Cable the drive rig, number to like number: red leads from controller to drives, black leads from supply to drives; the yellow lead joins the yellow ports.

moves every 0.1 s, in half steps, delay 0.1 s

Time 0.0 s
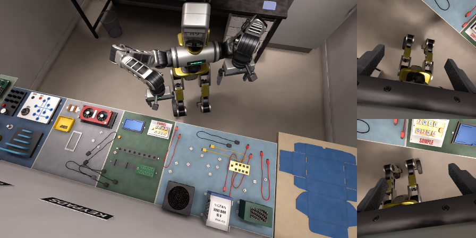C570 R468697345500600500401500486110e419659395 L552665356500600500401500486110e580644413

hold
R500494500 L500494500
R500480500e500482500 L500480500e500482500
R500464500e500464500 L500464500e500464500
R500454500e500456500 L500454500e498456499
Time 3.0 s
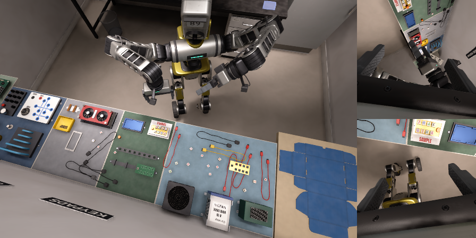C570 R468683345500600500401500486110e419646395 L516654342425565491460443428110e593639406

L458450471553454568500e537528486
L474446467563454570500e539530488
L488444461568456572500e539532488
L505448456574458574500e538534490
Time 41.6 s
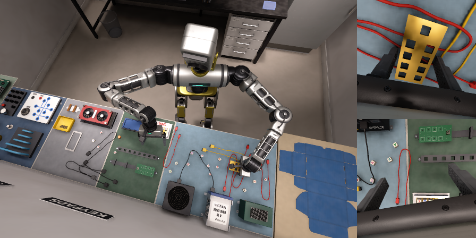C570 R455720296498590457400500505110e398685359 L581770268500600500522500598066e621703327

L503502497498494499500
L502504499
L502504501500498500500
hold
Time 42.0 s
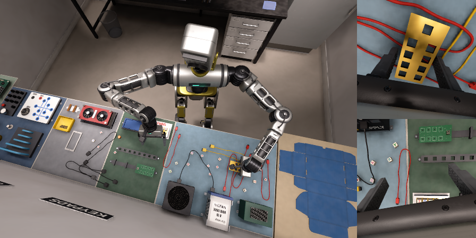C570 R455720296498590457400500505110e398685359 L582770267500600499519500598066e621703327

hold
hold
L500502500
L500500500500500500495
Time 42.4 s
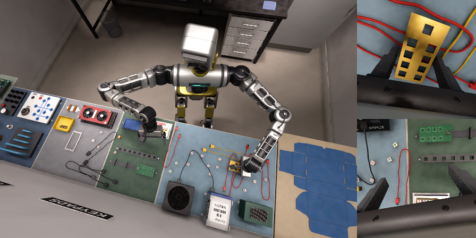C570 R455720296498590456400500505110e398685359 L582770267500600500518500598066e621703327

hold
hold
L501500498498500501495
hold
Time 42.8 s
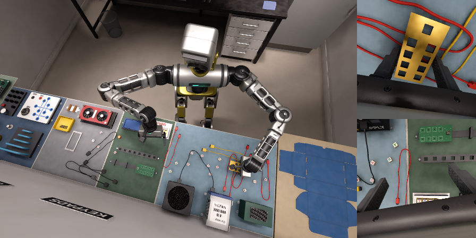C570 R455720296498590457400500505110e398685359 L582770267500600500518500598061e621703327

L500500500500500500495
hold
hold
hold
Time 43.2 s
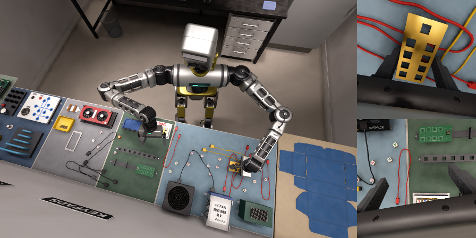C570 R455720296498590457400500505110e398685359 L582770267500600500518500598058e621703327

hold
L500490500
L500478500
L494468505
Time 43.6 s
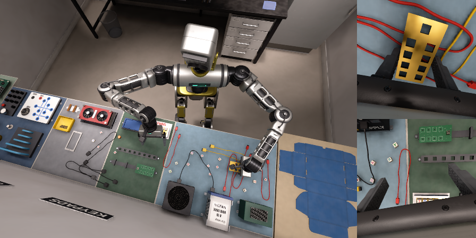C570 R455720296498590457400500505110e398685359 L582769267500600500518500598058e621703327

L483466514
L461476534
L441490553500502500500
L429498565e500496500
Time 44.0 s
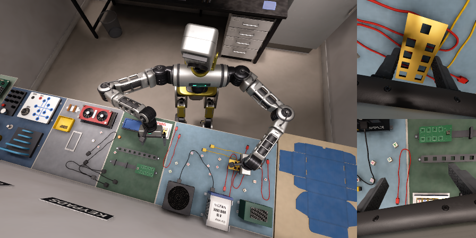C570 R455720296498590457400500505110e398685359 L577763271500600499518501598058e622701328

L426500566502502501500e493492494
L426500568
L424500567
L425500565500502500500
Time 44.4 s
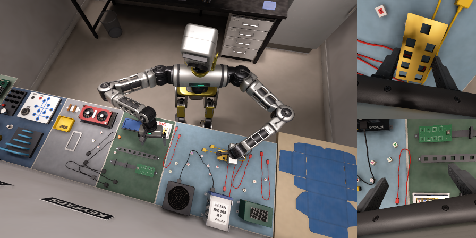C570 R455720296498590457400500505110e398686359 L562763286500600499520501598058e621700327

L425500565
L426500568502502501500
L426500568
L425500565499502502500
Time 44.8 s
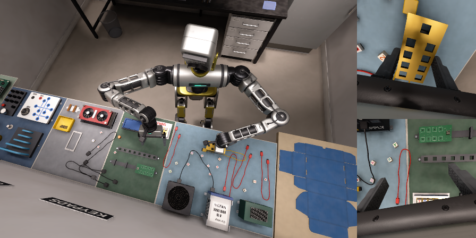C570 R455720296498590457400500505110e398685359 L545763301500600500521500598058e614701322

L425500565
L426500568500502500500e431502472
L429502565e426502474
L444512548502502501500e441510483
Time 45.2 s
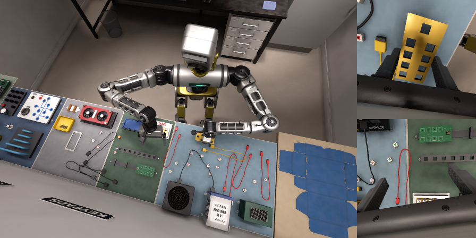C570 R455720296498590457400500505110e398685359 L529763315500600499522501597058e601702316

L466524532e463516491
L485530514e484518497
L495528503e494514500
L498520499
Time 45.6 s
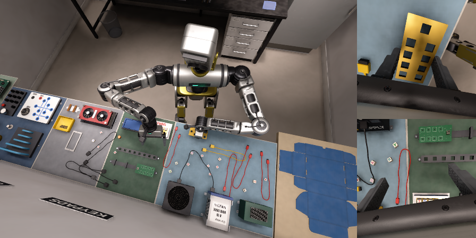C570 R455720296498590457400500505110e398685359 L520767323500600500523500597058e591705313

L500512500
hold
hold
hold
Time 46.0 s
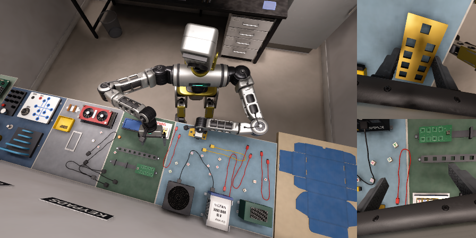C570 R455720296498590457400500505110e398685359 L520770323500600500523500597058e591706313

L501500498500500500510
hold
L500500500
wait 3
L500490500
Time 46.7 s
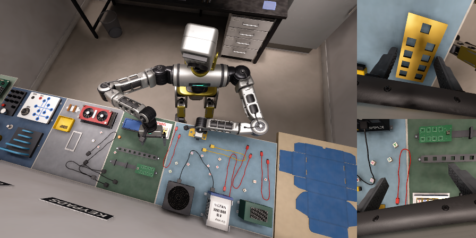C570 R455720296498590457400500505110e398685360 L520770323500600500523500597068e591706313

L500478500
L500458500
L502442499
R502500499 L506434495498496499500
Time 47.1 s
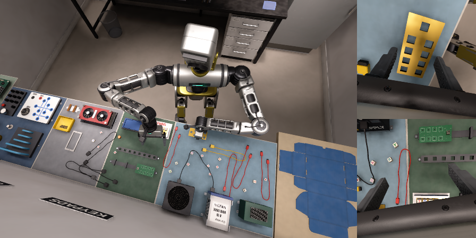C570 R455720296498590457400500505110e398685360 L520765323500600500523500597068e591704313

L511436491496488501505
R505502497 L519450485493478502500
R505502497 L527466479493470502504
R507502496 L531476474493464502500
